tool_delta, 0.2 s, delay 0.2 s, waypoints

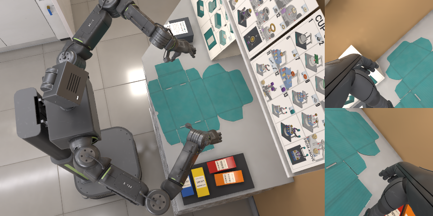R 192 1432 379, -9 99 -4, 89 10 44, 81, tips 13 -10 103, 18 89 104, 3 90 105, -11 90 102, -24 88 86. L 78 1253 706, 0 100 0, -97 0 -23, 81, tips 13 10 103, 18 -89 104, 3 -90 105, -11 -90 102, -24 -88 86. Base. Camera 1534, -1 94 35, 100 1 0

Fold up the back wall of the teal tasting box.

R497520559500500500500t500500500i500500500r500500500 L455496589500500500500 B500501500
